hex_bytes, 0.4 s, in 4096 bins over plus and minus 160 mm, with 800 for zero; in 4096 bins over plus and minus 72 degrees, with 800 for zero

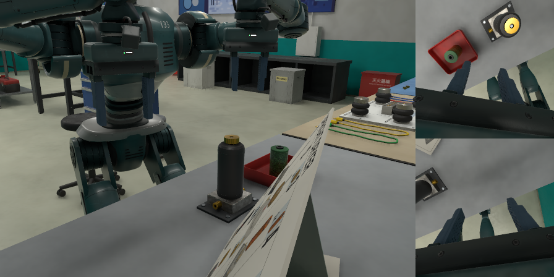R -141 147 577, -1 100 0, -81 -1 -59, 74. L 90 123 758, -1 100 -1, -100 -1 -8, 48. Base. Camera 381, 0 31 95, 100 -1 0

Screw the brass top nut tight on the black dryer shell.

80080080080080080053376079A7DF800808801916800800800
